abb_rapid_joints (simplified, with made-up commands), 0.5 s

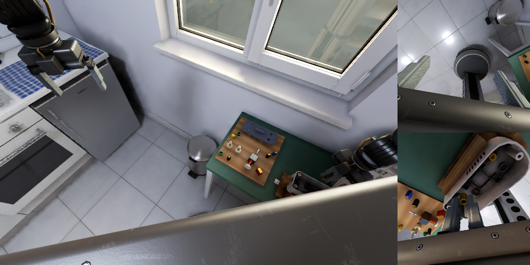R joints 58 95 -99 111 -48 3 5, 234 -542 169, -2 24 -97, -99 -12 -1, 13. L joints 127 29 -120 100 -74 30 157, 531 252 481, 0 0 -100, 0 -100 0, 110. Torso joints 897. Base. Camera 119 -13 799, 54 -10 -84, -18 -98 0
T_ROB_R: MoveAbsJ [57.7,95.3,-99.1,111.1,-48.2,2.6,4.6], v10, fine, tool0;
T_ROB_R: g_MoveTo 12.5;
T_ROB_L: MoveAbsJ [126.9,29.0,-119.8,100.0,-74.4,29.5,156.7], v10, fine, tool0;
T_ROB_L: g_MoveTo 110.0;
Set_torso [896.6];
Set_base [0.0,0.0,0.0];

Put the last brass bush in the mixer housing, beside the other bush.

T_ROB_R: MoveAbsJ [58.6,98.1,-105.1,116.0,-54.0,-4.0,-39.2], v200, fine, tool0;
T_ROB_R: g_MoveTo 6.6;
